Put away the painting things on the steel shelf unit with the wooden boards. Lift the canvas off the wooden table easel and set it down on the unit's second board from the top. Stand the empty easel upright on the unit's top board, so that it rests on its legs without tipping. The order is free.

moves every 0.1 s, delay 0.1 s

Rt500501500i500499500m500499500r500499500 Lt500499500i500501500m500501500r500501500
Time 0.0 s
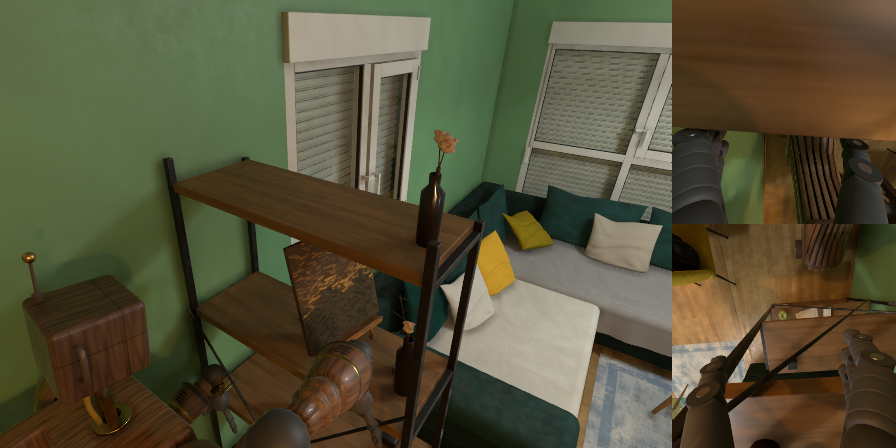C526 R513726421500600500419500559126t500425645i523574647m500574647r477574647e479639347 L394843514500600500581500441126t500576645i523426647m500426647r477426647e344802446

R493496500503501502500t500509500i500491500m500491500r500491500 L494500492t500491500i500509500m500509500r500509500
R482489500508503505500t500512500i500488500m500488500r500488500 L484501479501500501500t500488500i500512500m500512500r500512500
R471482500512504509500t500511499i500489499m500489499r500489499 L476500466500500500500t500489500i500511500m500511500r500511500
R464477499514504511500t500508499i500490499m500490499r500490499 L473496457498501497500t500491500i500511500m500511500r500511500
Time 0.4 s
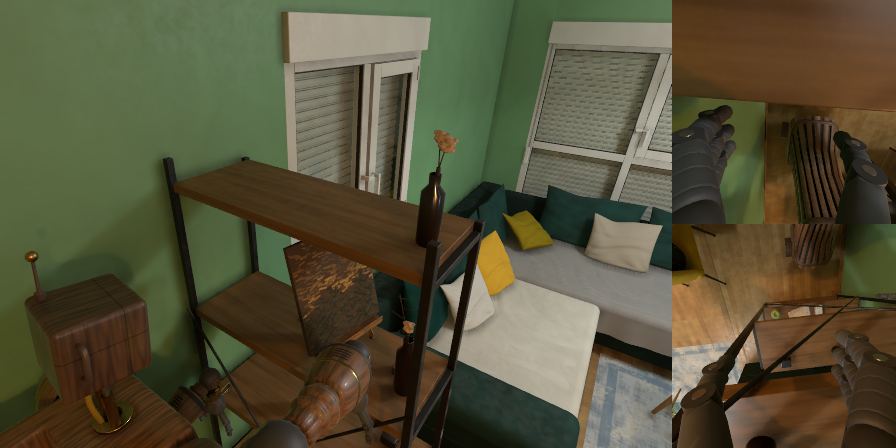C526 R508723422495600508421491561111t500434646i523563647m500563647r477563647e479640342 L389843509499600500581501441112t500566645i523436647m500436647r477436647e341803442

R458474499516504513500t500507500i500489500m500489500r500489500 L482486454496505492500t500493500i500511500m500511500r500511500
R454470500517503516500t500506500i500488500m500488500r500488500 L498475455492509485500t500494500i500511500m500511500r500511500
R453467499517501518500t500507500i500488500m500488500r500488500 L515465462491512480500t500494500i500511500m500511500r500511500
R454466498516499518500t500507500i500488500m500488500r500488500 L527459471491513478500t500493499i500511500m500511500r500511500
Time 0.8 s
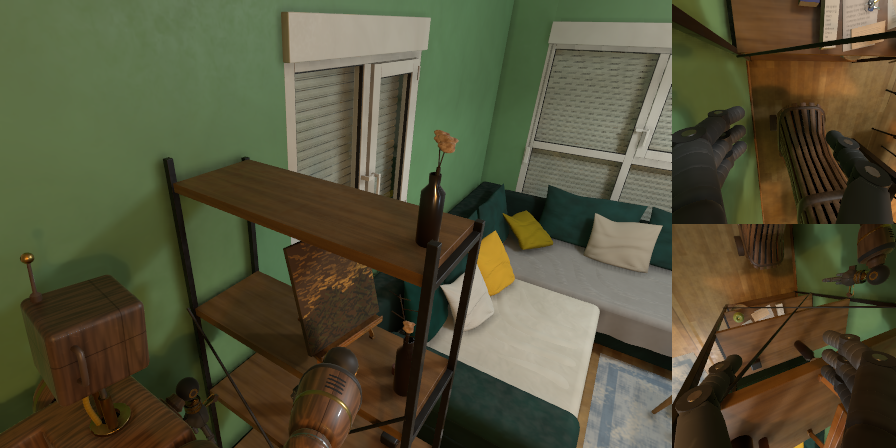C526 R488710421475591532429460559090t500442645i523550647m500550647r477550647e479649323 L385835489516598492574483435092t500558646i523449647m500449647r477449647e328802428

R454465495515496519500t500508499i500488500m500488500r500488500 L533454476492514476500t500492499i500511500m500511500r500511500
R455463493514493519500t500509499i500488500m500488500r500488500 L534450478494515476500t500491500i500511500m500511500r500511500
R456461489514490519500t500510500i500495500m500495500r500495500 L532447479496515476500t500490500i500512500m500512500r500512500
R457461486513488519500t500511500i500495500m500495500r500495500 L529445480496515475500t500490500i500505500m500505500r500505500
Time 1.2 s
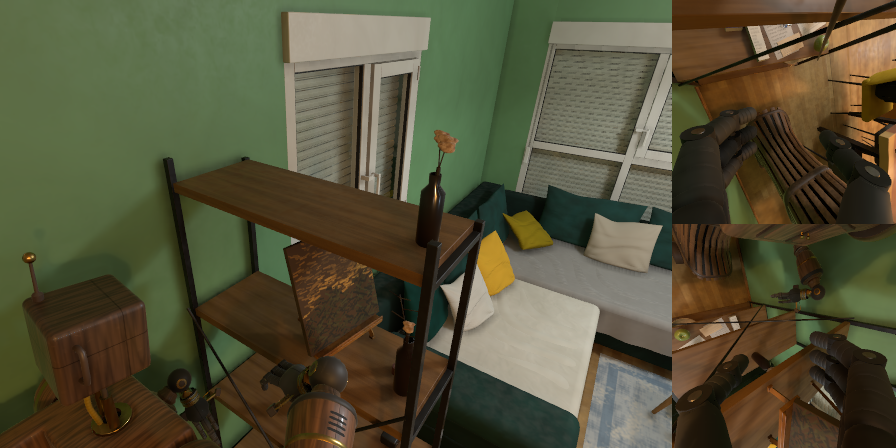C526 R468694419450572547441431542068t500450645i523536647m500536647r477536647e483666309 L399815478545587477547456424070t500550645i523462647m500462647r477462647e325802430

R460461483512486519500t500511500 L527443481496515475500t500490500i500505500m500505500r500505500
R463460481511484518500t500507500i500499500m500499500r500499500 L525441482497515476500t500491500
R465460480511484518500t500507499i500495499m500495499r500495499 L522440484498516477500t500500499i500502500m500502500r500502500
R466461480512485518500t500503500i500499500m500499500r500499500 L519439486498516478500t500492499i500506499m500506499r500506499
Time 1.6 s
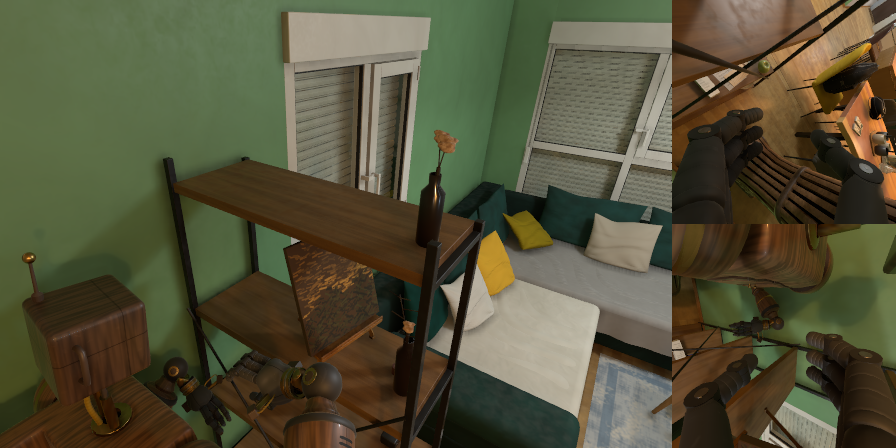C526 R450676411424547544456412517055t500461645i523533647m500533647r477533647e488678305 L411789469565566462511442419054t500540645i523468647m500468647r477468647e327803438

R471464485512488517500t500506500i500497500m500497500r500497500 L517438488498515478500t500496500i500501500m500501500r500501500
R479467493512492516500t500514497i500494499m500494499r500494499 L516437489499514478500t500495500
R489472501511496515500t500502500i500501500m500501500r500501500 L513436490500514479500i500499500m500499500r500499500
R500479505509499513500 L511436490501513480500t500497500i500499500m500499500r500499500
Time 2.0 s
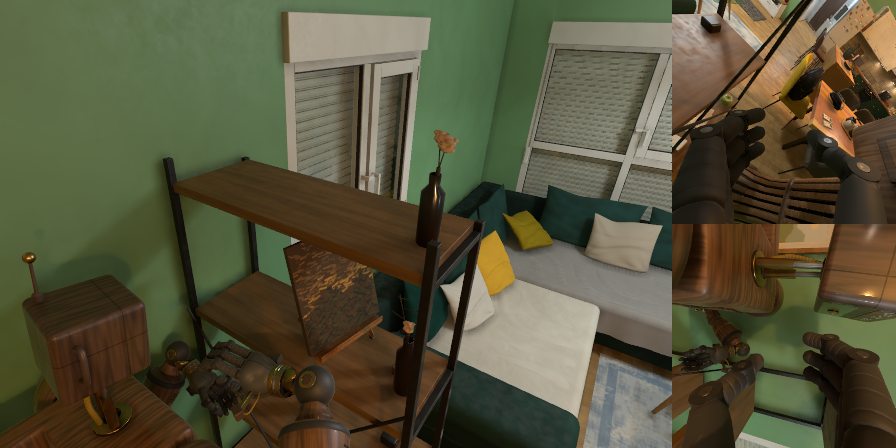C526 R438661405409519538477403496041t500470644i523529646m500529646r477529646e489682304 L418761463572543446474445421048t500535645i523470647m500470647r477470647e337802451

R509481507508500513500 L510436491502512480500
R512478507509501514500 L510435490504511481500
R513475507509501517500 L508435489506510481500
R514472506510501519500 L505435488507510481500
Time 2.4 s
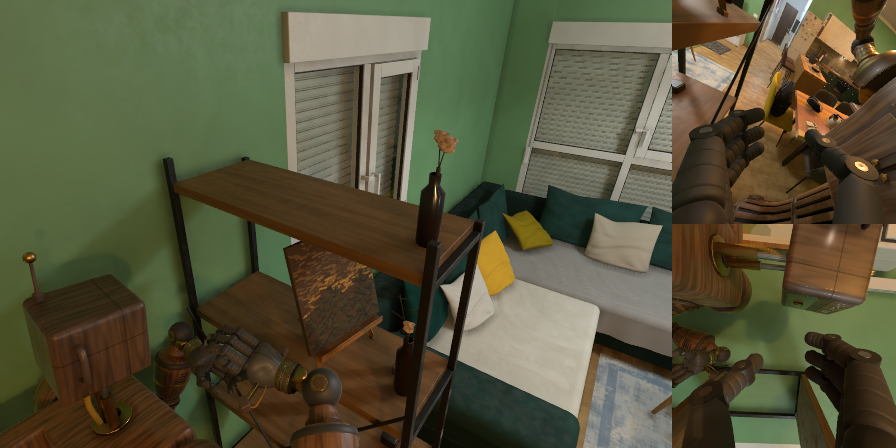C526 R442651408408495539498402483048t500466645i523532646m500532646r477532646e496690307 L422733458572526435446461425046t500533645i523470647m500470647r477470647e355796465

R517471507509502520500 L504435487508509481500
R520472507508502520500e525539524 L504435487509508481500
R524473508507502521500e514523515 L504436485510507482500
R528475509506502522500e504507505 L504436484510507483500
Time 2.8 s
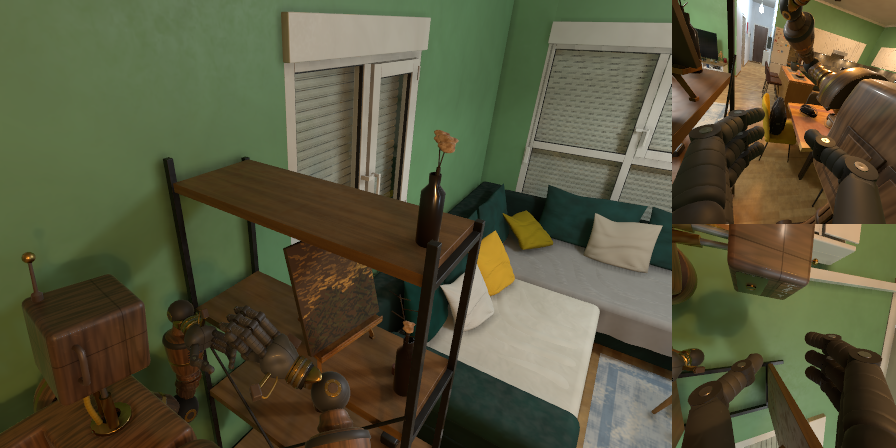C526 R450638411415463538527408470048t500466645i523532646m500532646r477532646e506704316 L424704453568515428429489430046t500533645i523470647m500470647r477470647e379781476

R528480508504502522500e508514511 L503435482511508483500
R526484508502501521500e517537526 L502436481513507484500
R527487510501500520500e519545534 L503437480513507485500
R529490513500500519500e514539533 L505437479514508485500
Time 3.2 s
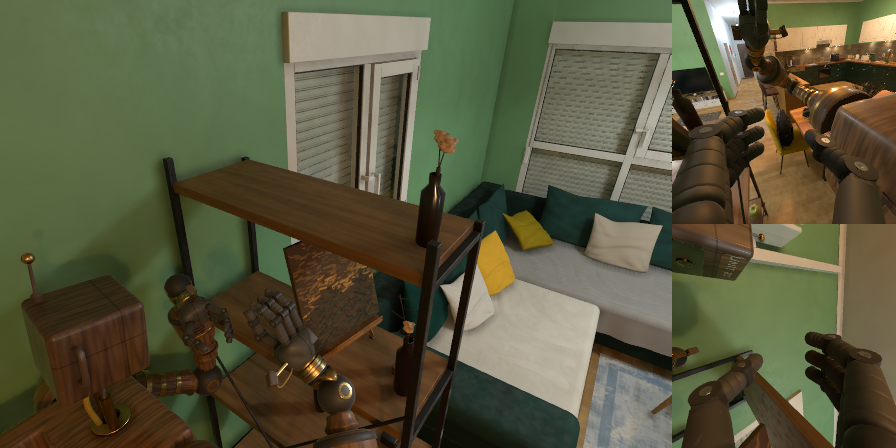C526 R463629415432436537554423466048t500466645i523532646m500532646r477532646e511713322 L425675444563514424423520440046t500533645i523470647m500470647r477470647e400756484

R527493514499499517500e509532527 L505440479514508486500
R522495512498499515500e506526523 L502445480513507488500
R514497508498500511500e503517515 L500452482511506489500
L500458485509506491500
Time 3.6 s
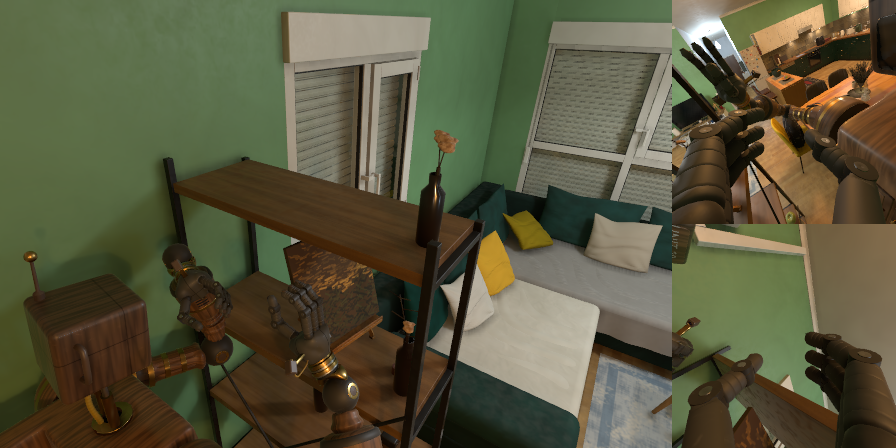C526 R475626420450422538572438468048t500466645i523532646m500532646r477532646e515728335 L428650436556520420422545456046t500533645i523470647m500470647r477470647e410726486

L500466489507505493500
R500499500500500500500 L500474493506504495500
L500484497504502497500
L500493500501501498500
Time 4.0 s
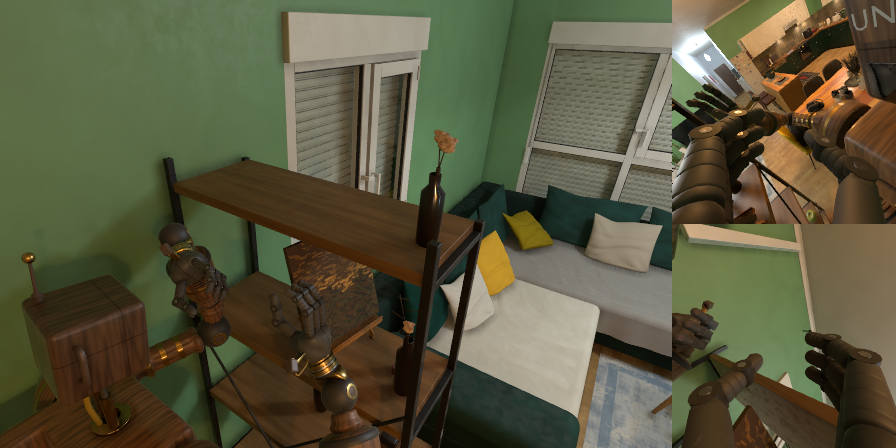C526 R475626421451421538573439468048t500466645i523532646m500532646r477532646e516730337 L428637431552524418424557468046t500533645i523470647m500470647r477470647e410708487

R499500500
hold
hold
hold
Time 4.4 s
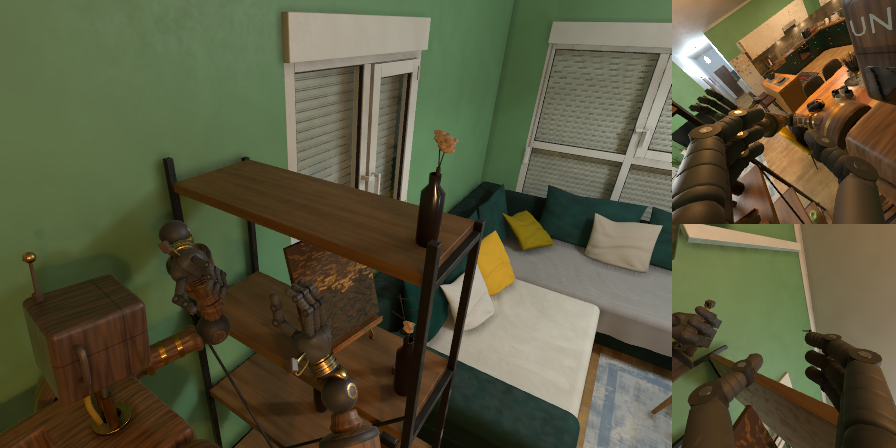C526 R475626421451422538573439468048t500466645i523532646m500532646r477532646e515730336 L428636432552523418425558468046t500533645i523470647m500470647r477470647e410707488

hold
R507500505499499505500 L499490498502501498500
R514499510497498510500 L498479496505503496500
R515494511495498512500 L497472496506505495500
R512488511494499512500 L495468497506506494500
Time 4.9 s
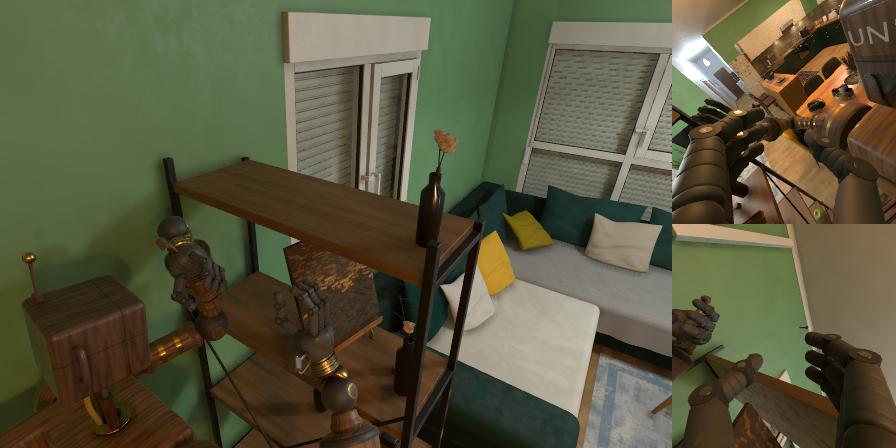C526 R478626423457419539578444471048t500466645i523532646m500532646r477532646e516734340 L427632431551525418426561472046t500533645i523470647m500470647r477470647e409702488

R506482510493501509500 L492464498506507492500
R500476508492503506500 L489462500505507491500
R497469506491504505500 L486460503504508490500
R496464506490505505500 L483459505502508489500
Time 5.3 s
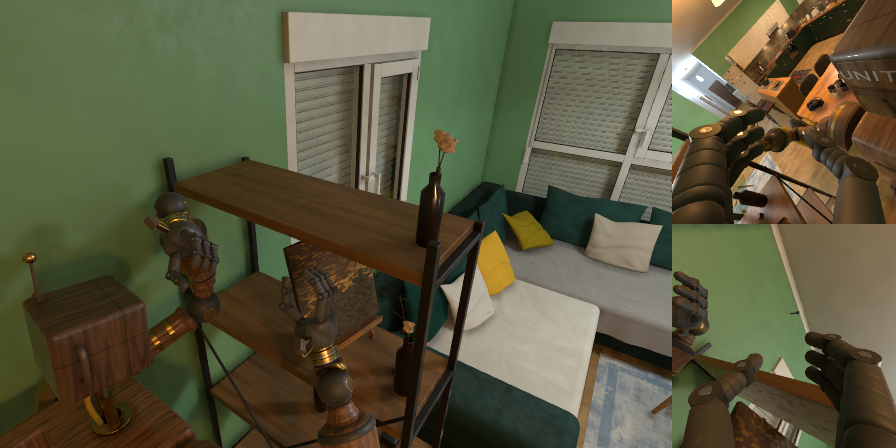C526 R482619427468418548584452475048t500466645i523532646m500532646r477532646e518736353 L424617430545527415431571486046t500533645i523470647m500470647r477470647e403685490

R494461505488504505500 L480459506501508489500
R490461504486502504500 L479460508500508489500
R488461503486502503500 L477462509498508489500
R488460502486503503500 L475465508497508489500
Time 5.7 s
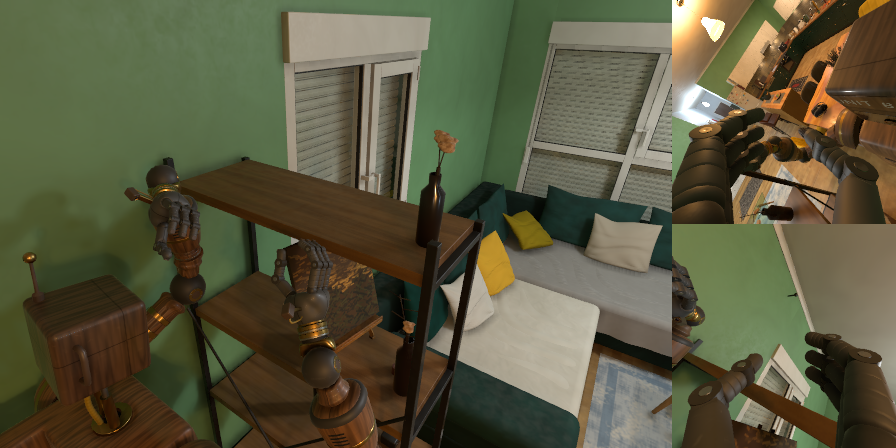C526 R479603430476426563586454479048t500466645i523532646m500532646r477532646e520725379 L416599433539523411442581496046t500533645i523470647m500470647r477470647e393670491

R487460503485505504500 L475467508497508490500
R485460505485505504500 L476469509496507491500
R483459510486507505500 L476471509496507491500
R481458516485509507500 L476472509496507491500
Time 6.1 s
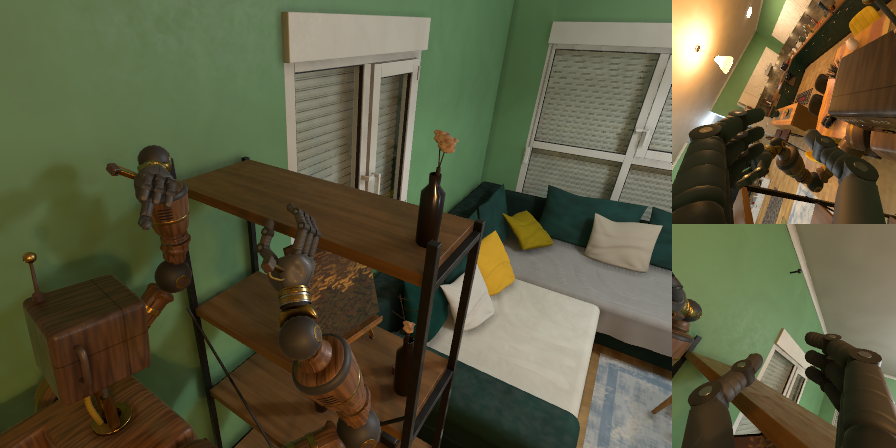C526 R473585432482441579587454485048t500466645i523532646m500532646r477532646e513698403 L406584436531514406455589498046t500533645i523470647m500470647r477470647e384661492

R478459522485511509500 L476473509495506491500
R477463527484515511500 L476474509494505492500
R479469531483518512500 L476475509495505492500
R483478528483517511500 L478477508495505493500
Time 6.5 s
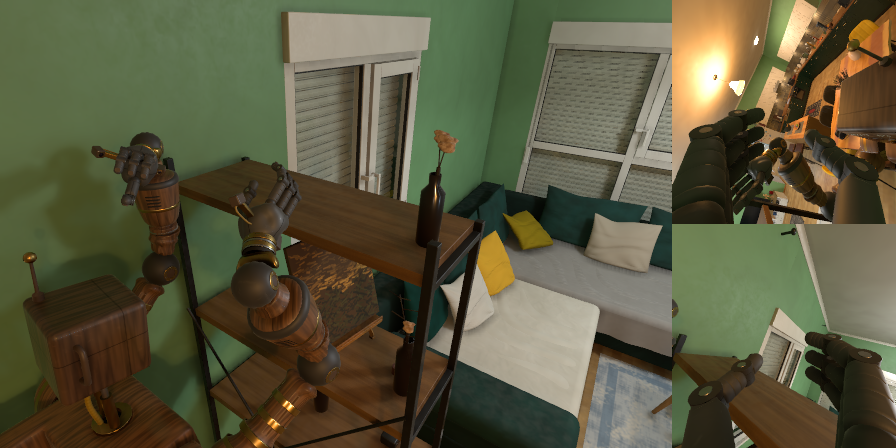C526 R465568441502460592590461481048t500466645i523532646m500532646r477532646e488667420 L395572440523504403467594496046t500533645i523470647m500470647r477470647e377655491

R489487524484515509500 L482480506495505494500
R496493518487513507500 L486483505496504494500
R499497514489511506500 L490486504496503495500
R499499511491509505500 L492489504497503497500
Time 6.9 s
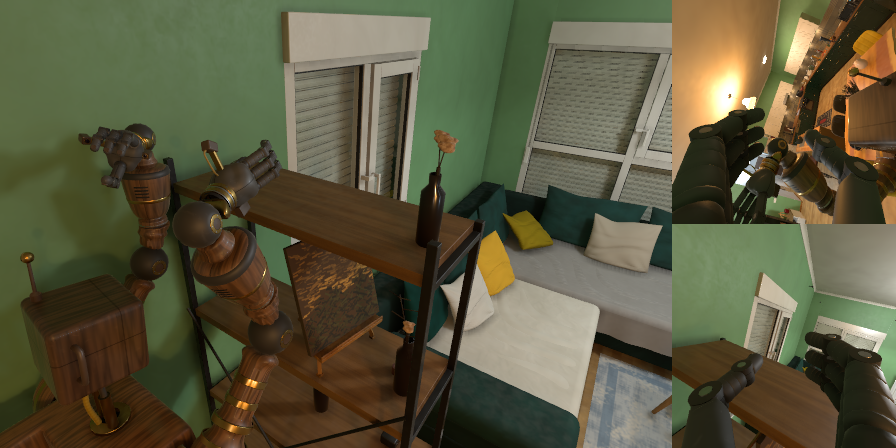C526 R458562452526485595589466470048t500466645i523532646m500532646r477532646e464650422 L386562444516495401476597491046t500533645i523470647m500470647r477470647e371650489

R498500508494506503500 L493492504498502498500
R498500503497503501500 L495496502499501498500
L498498500499500499500
R501500499
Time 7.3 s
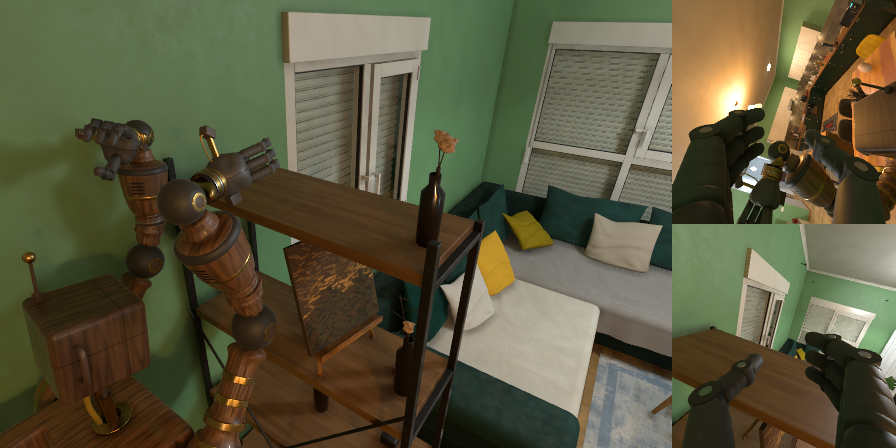C526 R457562456535496594588467466048t500466645i523532646m500532646r477532646e457646420 L382559445513491401480597489046t500533645i523470647m500470647r477470647e369648489

hold
hold
hold
R498500500 L498501500
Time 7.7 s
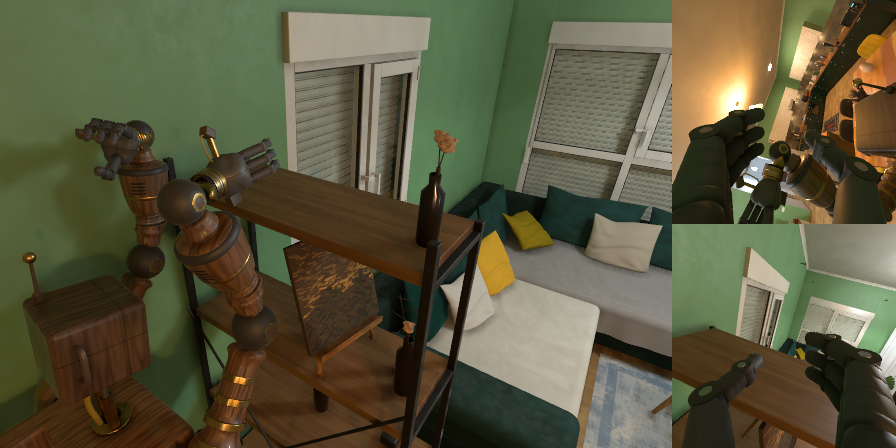C526 R458562455535496593588467465048t500466645i523532646m500532646r477532646e457646420 L383559445513491401480597488046t500533645i523470647m500470647r477470647e369649489

R498503500e500504500 L498504499e500504500
R500508500e500509500 L499508499e500508499
R501512500e500512500 L501512500e500512499
R501515499e500515500 L501515500e500515499
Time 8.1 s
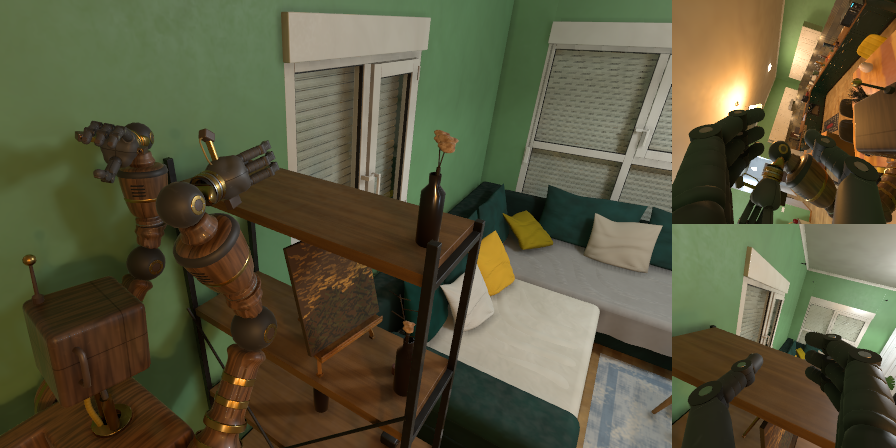C526 R457564456535496593588467465048t500466645i523532646m500532646r477532646e457648421 L382561445513491401480597488046t500533645i523470647m500470647r477470647e369651489

R500518500e500519500 L501518500e500518499
R500521500e500521501 L499522500e501522501
R499524500e501524503 L499525499e503526504
R499525500e501524503 L499525500e503525504
